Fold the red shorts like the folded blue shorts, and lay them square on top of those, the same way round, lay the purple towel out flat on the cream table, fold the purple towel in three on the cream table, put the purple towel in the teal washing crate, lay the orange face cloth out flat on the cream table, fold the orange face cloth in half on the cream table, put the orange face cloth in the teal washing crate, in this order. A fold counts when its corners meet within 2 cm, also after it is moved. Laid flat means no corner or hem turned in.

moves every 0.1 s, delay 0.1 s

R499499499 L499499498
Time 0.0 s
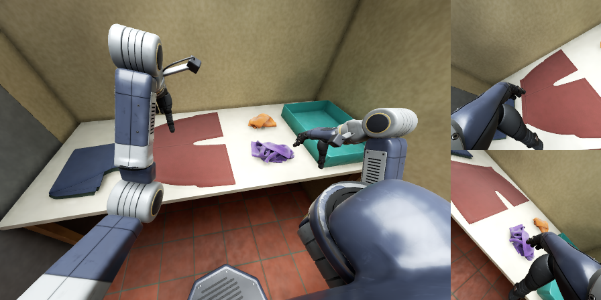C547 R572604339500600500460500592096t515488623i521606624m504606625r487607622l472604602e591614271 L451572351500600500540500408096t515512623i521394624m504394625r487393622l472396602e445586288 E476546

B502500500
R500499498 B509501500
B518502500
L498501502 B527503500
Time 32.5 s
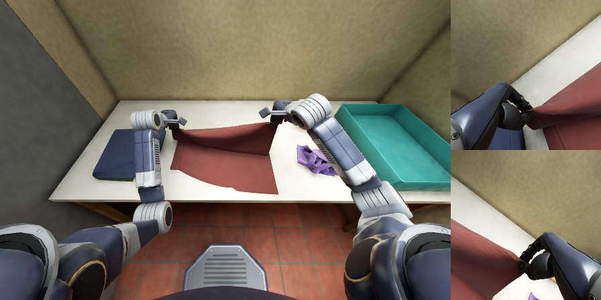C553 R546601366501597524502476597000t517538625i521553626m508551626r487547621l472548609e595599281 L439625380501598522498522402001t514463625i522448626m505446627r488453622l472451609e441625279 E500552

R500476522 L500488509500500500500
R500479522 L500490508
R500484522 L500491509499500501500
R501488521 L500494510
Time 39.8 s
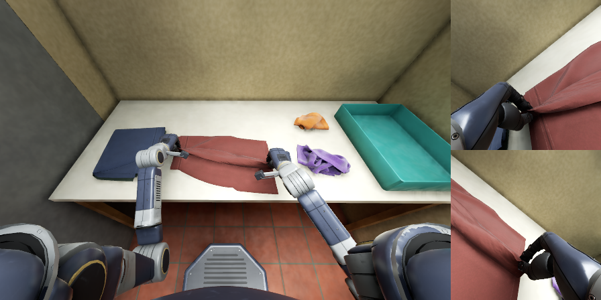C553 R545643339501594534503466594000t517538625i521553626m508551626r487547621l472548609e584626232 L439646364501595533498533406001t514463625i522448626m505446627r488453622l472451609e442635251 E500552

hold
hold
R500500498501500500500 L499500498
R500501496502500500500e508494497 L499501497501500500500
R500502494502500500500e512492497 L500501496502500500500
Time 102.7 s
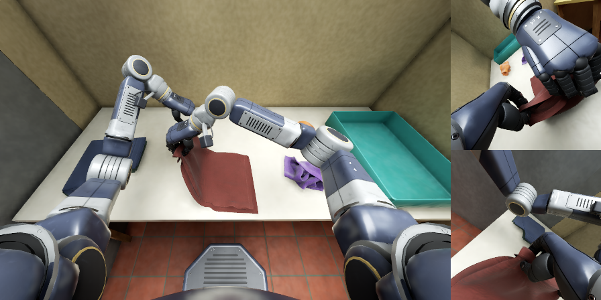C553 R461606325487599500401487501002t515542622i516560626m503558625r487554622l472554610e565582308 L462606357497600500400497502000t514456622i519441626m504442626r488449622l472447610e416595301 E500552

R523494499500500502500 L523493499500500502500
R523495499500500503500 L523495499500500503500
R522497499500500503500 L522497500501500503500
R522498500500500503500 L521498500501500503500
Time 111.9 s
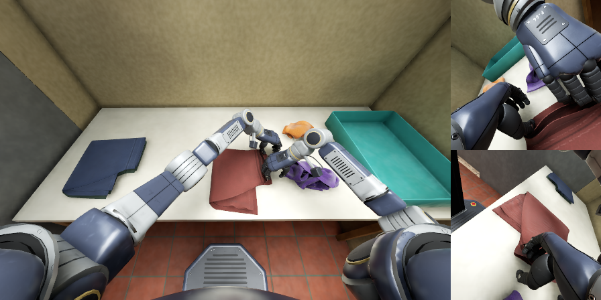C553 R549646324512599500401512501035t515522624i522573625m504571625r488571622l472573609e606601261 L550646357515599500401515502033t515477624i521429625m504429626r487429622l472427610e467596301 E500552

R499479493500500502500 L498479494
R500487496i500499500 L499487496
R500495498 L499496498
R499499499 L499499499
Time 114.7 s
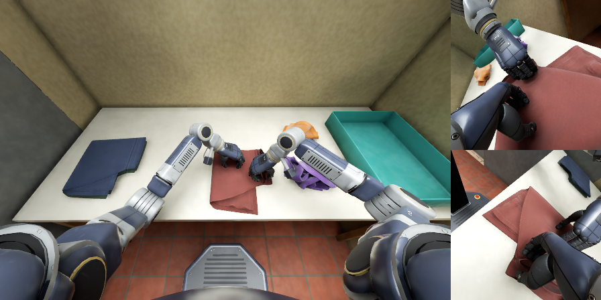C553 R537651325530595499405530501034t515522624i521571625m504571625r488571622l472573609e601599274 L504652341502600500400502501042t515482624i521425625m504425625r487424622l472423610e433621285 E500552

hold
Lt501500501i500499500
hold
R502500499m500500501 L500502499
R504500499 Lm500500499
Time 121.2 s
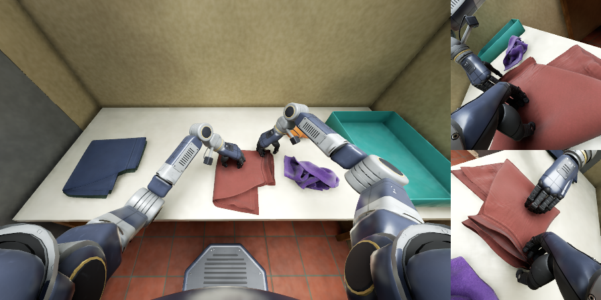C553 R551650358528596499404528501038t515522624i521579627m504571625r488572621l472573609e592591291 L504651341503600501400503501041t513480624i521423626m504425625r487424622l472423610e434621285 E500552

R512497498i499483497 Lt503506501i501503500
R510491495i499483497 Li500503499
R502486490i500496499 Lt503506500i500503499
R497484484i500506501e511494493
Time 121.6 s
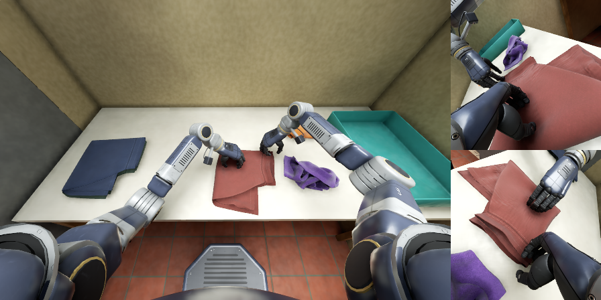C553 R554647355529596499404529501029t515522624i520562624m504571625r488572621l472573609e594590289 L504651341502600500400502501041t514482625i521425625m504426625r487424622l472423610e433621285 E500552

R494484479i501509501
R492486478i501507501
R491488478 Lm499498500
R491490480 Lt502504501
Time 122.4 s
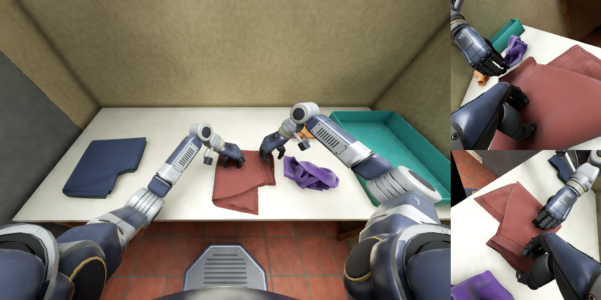C553 R548638341530595500405530501033t515522624i521570625m504571625r488572621l472573609e601590282 L504652341502600500400502501042t515482624i521426625m504426625r487424622l472423610e433621285 E500552

hold
Lm500498501
hold
R499499498 Li501500500
R496499494 Lt502503501
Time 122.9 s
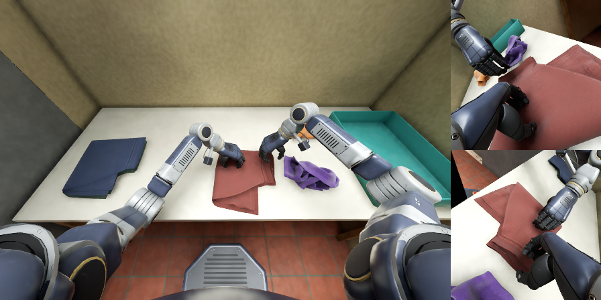C553 R548638341530595499405530501033t515522624i521570625m504571625r488572621l472573609e601590282 L504652341502600500400502501042t515482624i521425625m504425625r487424622l472423610e433621285 E500552

R492499489 Lm500498500
R488498483e503501496
R485498477e504502494 Le497498502
R482498472e503505493
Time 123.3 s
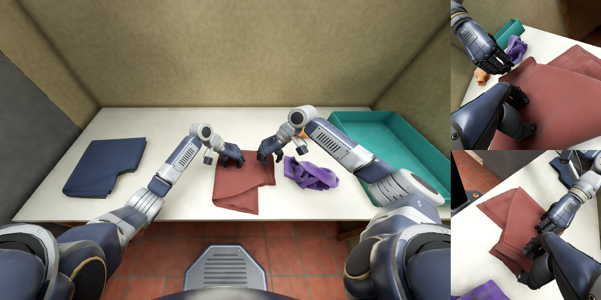C553 R543638333530595500405530501033t515522624i521570625m504571625r488572621l472573609e602591280 L504651341502600500400502501042t515482625i521425625m504425625r487424622l472423610e433620285 E500552

R479498468e502507492 Li500499500
R477498464e501507493
R476499461e501507493
R475501461
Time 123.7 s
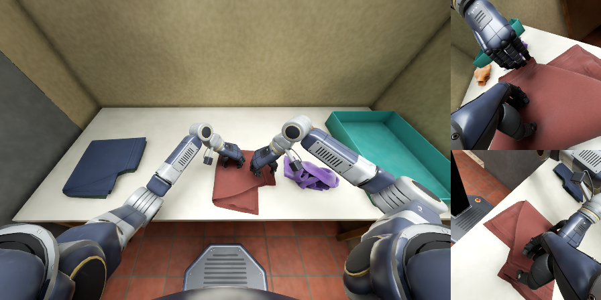C553 R534637319530595500405530501033t515522624i521570625m504571625r488572621l472573609e603594276 L504652341502600500400502501042t515482625i521425625m504425625r487424622l472423610e433620285 E500552

R476503462 Li499500501m501498501
R478506462
R480510465
R486513475 Lt501503500i500499500
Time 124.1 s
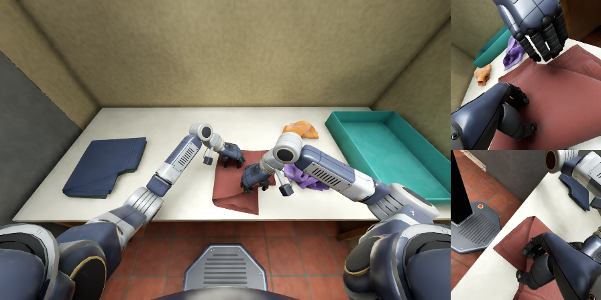C553 R524640303530595500405530501033t515522624i521570625m504571625r488572621l472573609e601599274 L504652341502600500400502501042t515482625i521425626m505424626r487424622l472423610e433620285 E500552

R493514486
R497514494 Lm499500501
R499513497
R500512499 Lm499500500
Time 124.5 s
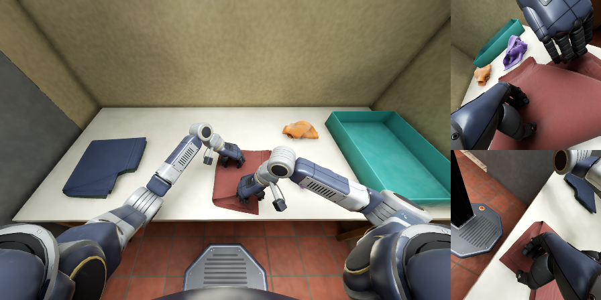C553 R522647299530595499405530501033t515522624i521570625m504571625r488572621l472573609e601602271 L504652341502600500400502501042t515482624i521425626m504424626r487424622l472423610e433620285 E500552

R500511499e501501498
R500508499
R499505500 Lt502503500
R499503499 Li501499500
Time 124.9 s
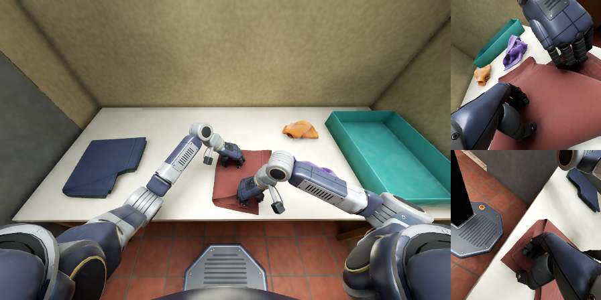C553 R522650299530595499405530501033t515522624i521570625m504571625r488572621l472573609e601603270 L504651341502600500400502501042t515482624i521425626m504424626r487424622l472423610e433620285 E500552

Ri500501500
Li501499499
Lt502502500
Ri499501501
R501500499 Lm500500499
R502500498i500502501
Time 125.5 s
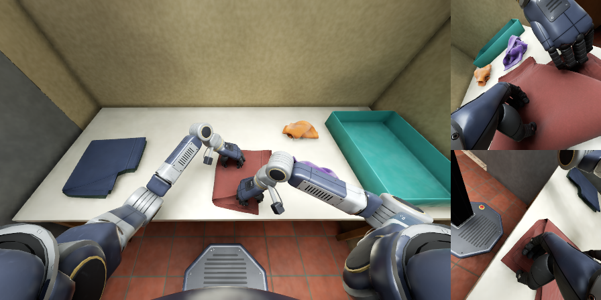C553 R522651299530596499405530501033t515522624i521570625m504571625r488572621l472573609e601603270 L504651341502600500400502501042t515482624i522425625m504424625r487424622l472423610e433620285 E500552

R504500496 Lt501498500m500501499r500505500l500505499
R506500495 Lt500493499i499503500m500502500
R507500494 Lt501488499i499505500m500504500
R506501494 Li499505500
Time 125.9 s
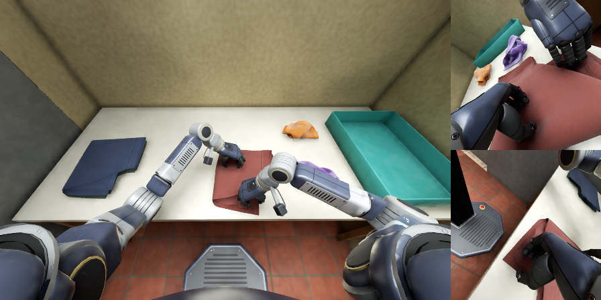C553 R524650297529596499404529501034t515522624i521572626m504571625r488572621l472573609e603603267 L504651341502600500400502501039t515479624i521425625m504425625r487428622l472427609e433620285 E500552

R505501496 Lt501493499m500503500r500502500l500501500
R504500497i500499499 Lt500498500i500503500m500503500r500504500l500503500
Lt499500500
R501501498i501498499 Lt499502500i500501500r500503500l500503500
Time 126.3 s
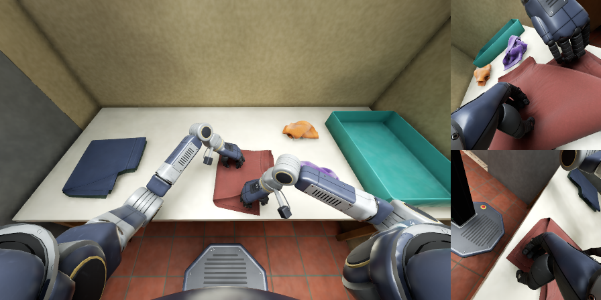C553 R526650296529596499404529501034t515522624i520572625m504571625r488572621l472573609e604602265 L504652341502600500400502501029t516472623i521429625m504429625r487431622l472430609e433620285 E500552

Lt499502500i500501500r500502500
Ri501498500
Lt500502501
Lm500501501
R500500497 Lt500502501
R501500495 Ll500501500
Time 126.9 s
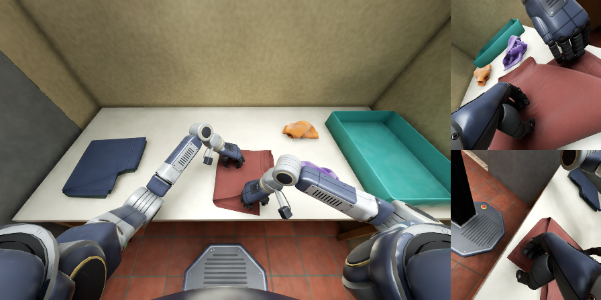C553 R526651296530596499404530501034t515522624i521571625m504571625r488572621l472573609e604602265 L504651341502600500400502501030t516474624i521429625m504430625r487434622l472432609e433620285 E500552

R502500493 Lr500501500
R503500492
R503500492 Ll500501500
R503500493
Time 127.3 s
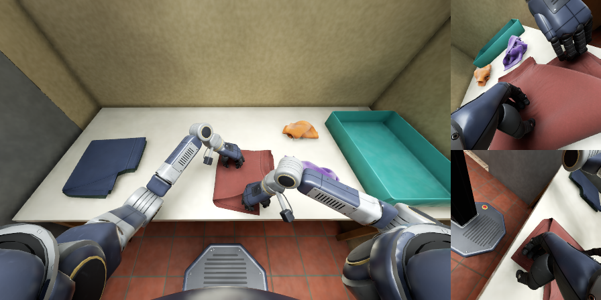C553 R527651293530596499404530501033t515522624i521570625m504571625r488572621l472573609e605602262 L504651341502600500400502501030t516475624i521429625m504430625r487435622l472432609e433620285 E500552

R503500494m500500501
R502500495i500500501
Rm500501501
hold
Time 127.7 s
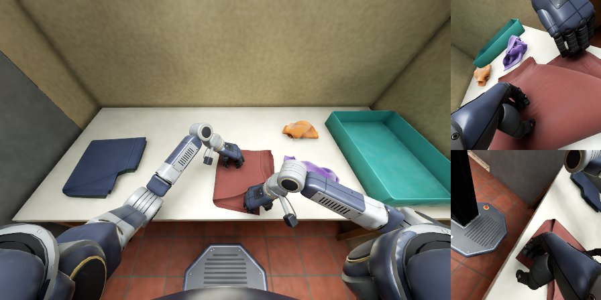C553 R528651291530596499404530501033t515522624i521570626m504571626r488572621l472573609e606602260 L504651341502600500400502501030t516475624i521429625m504430625r487435622l472433609e433620285 E500552

R500500499
hold
R500499499
R500495499i500501500
R499491499i500501499
R498486500
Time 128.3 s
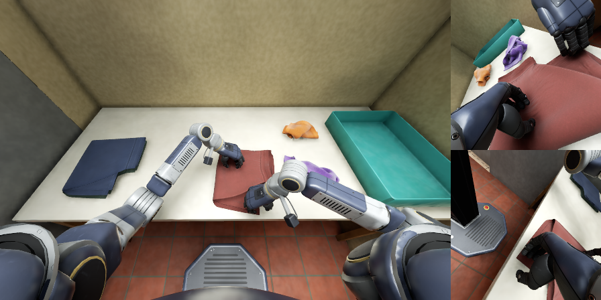C553 R529649291530595499405530501034t515522624i521570626m504572626r488572621l472573609e606601261 L504651341502600500400502501030t516475624i521429625m504430625r487435622l472433609e433620285 E500552

R496483502m500500499
R491480508
R485479513
R482483516
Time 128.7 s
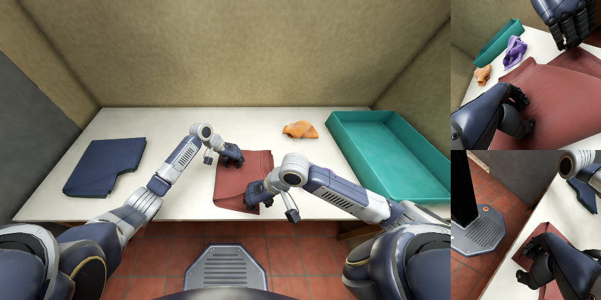C553 R526641294530596499405530501034t515522624i521571625m504571625r488572621l472573609e604600269 L504651341502600500400502501030t516475624i521429625m504430625r487435622l472433609e432620286 E500552

R482488517
R484492514
R487495510
R493498505
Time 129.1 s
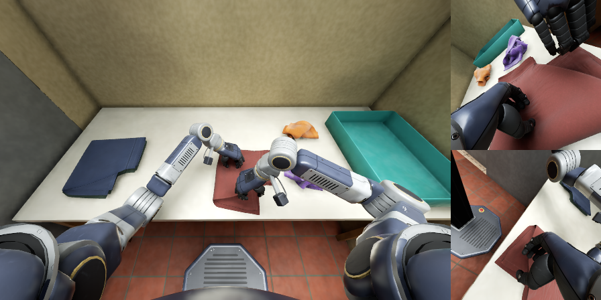C553 R519636301530595499405530501034t515522624i521571625m504571625r488572621l472573609e598598280 L504651341502600500400502501030t516475624i521429625m504430625r487435622l472433609e433620285 E500552

R498499501
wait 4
R500500499
hold
R500500500
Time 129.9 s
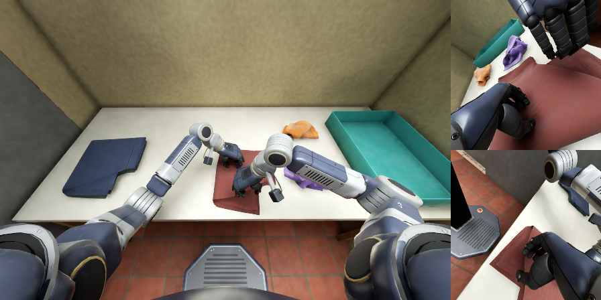C553 R518636302530595499405530501034t515522624i521571625m504571625r488572621l472573609e598598280 L504651341502600500400502501030t516475624i521429625m504430626r487435622l472433609e433620285 E500552

hold
hold
hold
Rt500491500i500509500m500509500r500509500l500510500 L498499500t499502500i500499500r500499500l500499501
R497499500500501501500 L498496500500501499500t499506501i500496501m500496500r500493500l500493501
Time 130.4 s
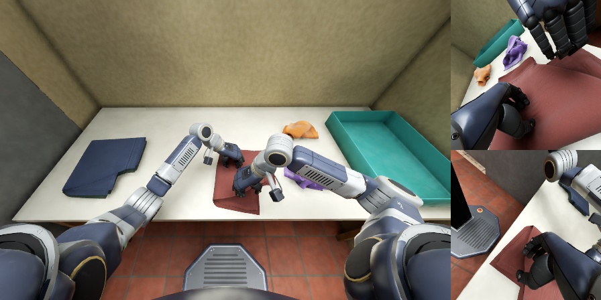C553 R518636302530595499405530501037t515521624i521573625m504573625r488573622l472575609e598598280 L504651341502600500400502501031t516475624i521429625m504430626r487435622l472433609e433620286 E500552

R495499502500501502500 L498493500500502498500t499510501i500492501m500491500r500489500l500487500
R493498503501502503500 L498490500500502498500t500510500i500492500m500490500r501489500l500486500
R489498503501502504500 L498488500500502498500t500509500r500491500
R485499504500502504500 L497486502500502497500t500505500
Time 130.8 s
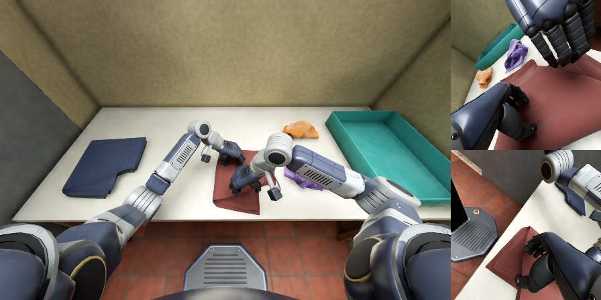C553 R514636304525597499403525504052t515514624i521580625m504580625r488580621l472583609e597599280 L503647342506600500400506505052t515486625i521420625m504420626r487421622l472417610e432619286 E500552

R475500507500503504500e486502512 L493484511499503496500t500502500
R465501509501503505500e480502517 L488484520499503496500
R461503510501503505500e476505518 L484485526500503496500t500499500
R461504509500504505500e475506516 L483487527500503496500
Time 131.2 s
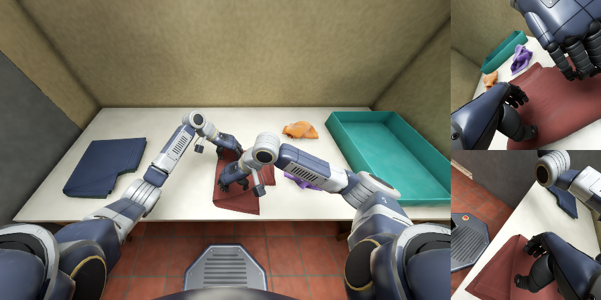C553 R501637308519598499402519508052t515514624i521580625m504580625r488580621l472583609e588601287 L499641350511599499401511509053t515487625i521420625m504419626r487420622l472417610e432614292 E500552

R468504507500503505500e480505511 L486491521500503497500
R478504505501502504500 L490497514500502498500
R487505503 L493502507
R492507502 L495504503
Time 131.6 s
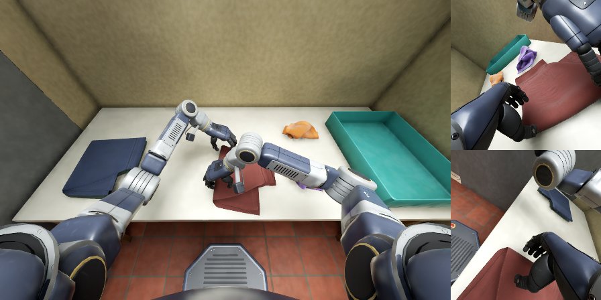C553 R490639311514599498402514512052t515513624i521580625m504580625r488580621l472583609e581603291 L495640357515599498402515512052t515487625i521420625m504419626r487420622l472417610e432609297 E500552

R495506501 L496504502501500500500
R497504500 L497504501
hold
R500501499
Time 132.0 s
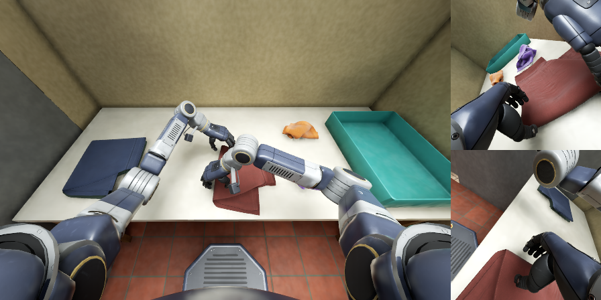C553 R489641311513599498402514512052t515513624i521580625m504580625r488580621l472583609e580604291 L493641358515599498402515512052t515487625i521420625m504419626r487420622l472417610e432609296 E500552

hold
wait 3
L501499499
hold
hold
